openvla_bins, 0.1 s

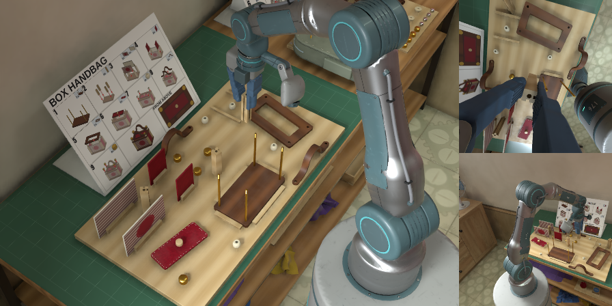R 50 -127 1647, 0 64 77, 78 48 -40, 19. Camera 1404, 0 -65 -76

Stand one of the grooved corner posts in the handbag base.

133 132 118 128 126 125 0
